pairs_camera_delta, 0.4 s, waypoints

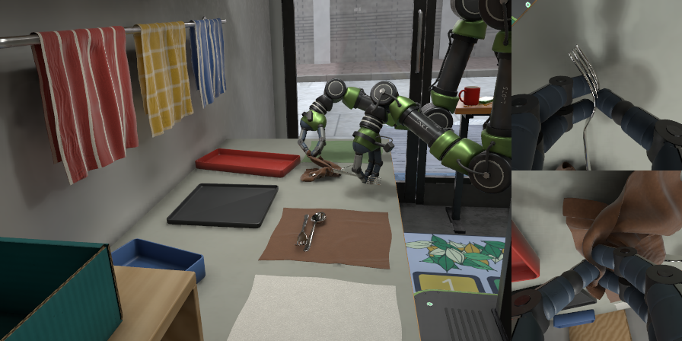R 186 -59 1489, -9 95 -31, 92 -4 -39, 0, tips 0 -6 145, 12 5 147, -12 7 147. L 322 21 1297, 8 91 40, -82 29 -49, 0, tips 0 7 144, 12 -9 147, -12 -8 147. Base. Camera 515, -6 -94 -33

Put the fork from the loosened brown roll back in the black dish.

R: position x=-3 y=-2 z=+4 rotation rx=+0.2 ry=+0.1 rz=+0.2 thumb thumb_x=+0 thumb_y=+21 thumb_z=-12 index index_x=+0 index_y=-19 index_z=-9 middle middle_x=+0 middle_y=-19 middle_z=-9 | L: position x=-2 y=+3 z=-12 rotation rx=-1.2 ry=+2.6 rz=+2.8 grip=+1 thumb thumb_x=+0 thumb_y=-24 thumb_z=-14 index index_x=+0 index_y=+21 index_z=-10 middle middle_x=+0 middle_y=+21 middle_z=-11 | base forward=+0 left=+0 turn_left=+0.0
